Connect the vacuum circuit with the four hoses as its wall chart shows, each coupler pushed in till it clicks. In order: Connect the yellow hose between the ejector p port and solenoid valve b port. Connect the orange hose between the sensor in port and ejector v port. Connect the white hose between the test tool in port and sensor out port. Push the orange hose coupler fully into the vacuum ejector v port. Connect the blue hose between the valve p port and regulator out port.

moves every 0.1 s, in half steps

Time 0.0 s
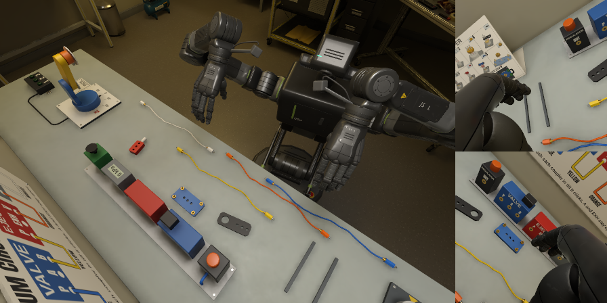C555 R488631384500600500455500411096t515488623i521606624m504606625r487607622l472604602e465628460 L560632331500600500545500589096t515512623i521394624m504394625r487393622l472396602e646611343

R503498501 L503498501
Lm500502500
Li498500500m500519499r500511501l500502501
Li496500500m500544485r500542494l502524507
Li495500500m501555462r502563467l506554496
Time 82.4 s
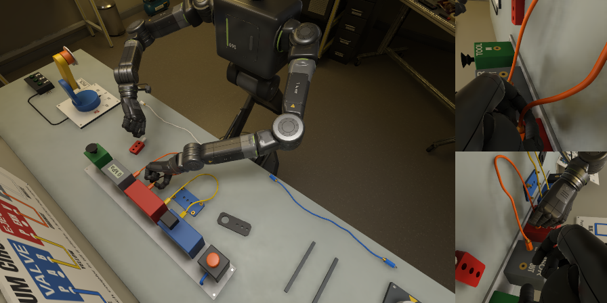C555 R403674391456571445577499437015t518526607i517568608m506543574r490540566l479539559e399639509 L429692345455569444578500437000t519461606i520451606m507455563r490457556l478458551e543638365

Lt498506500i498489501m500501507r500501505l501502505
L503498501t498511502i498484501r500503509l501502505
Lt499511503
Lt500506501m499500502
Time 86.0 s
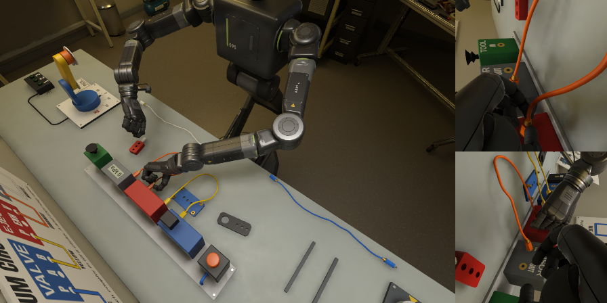C555 R403674391456571445577499437015t518526607i517568608m506543574r490540566l479539559e399639509 L428690343454567443578500437001t515465606i519442608m506456568r490460561l479460555e543637364

Lt505482489i503517488m500500497r500499497l500500498
Lt506479487i505519486m500500497r500499497l500499498
Lt506477485i505521484m500500497l500499498
L501492497t505479487i504519486m500499498r500499498
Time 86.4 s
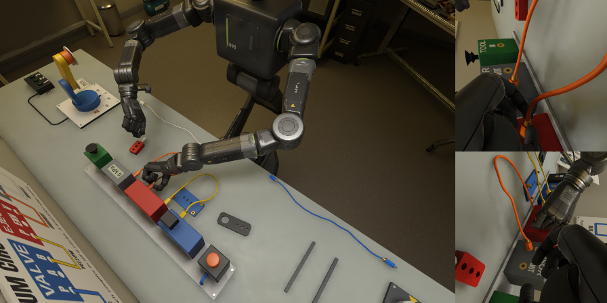C555 R403674391456571445577499437015t518526607i517568608m506543574r490540566l479539559e399639509 L428690343454567443578500437001t516465606i518442608m506456564r490459558l478459552e543637364

L499492494t506478486i505521485l500499499e495490498
L499492489t506477485i505521484r500499499l500499499
L498492488r499498499
L496490484
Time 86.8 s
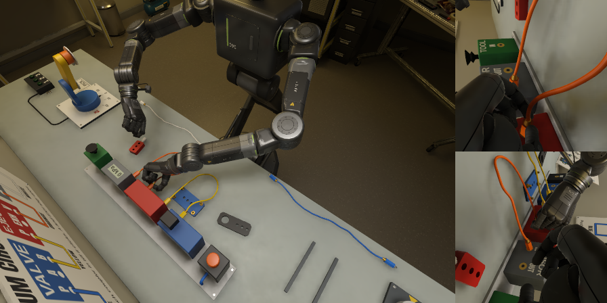C555 R403674392456571445577499437015t518526607i517568608m506543574r490540566l479539559e399639509 L428690343453568443577500437001t517465606i519442608m506455563r490458556l478458551e542636364

L494490480
L495490478
L497488477t502478486
L497488477t501481488i504520486
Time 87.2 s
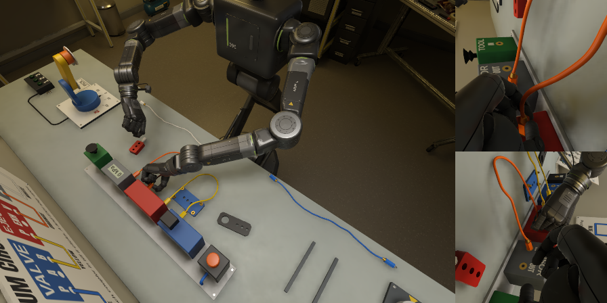C555 R403674392456571445577499437015t518526607i517568608m506543574r490540566l479539559e399639508 L427691342454568443577499436000t520460602i519444606m506455563r490457556l478458551e541636365

L497484481t501484492
hold
hold
Lt501483491
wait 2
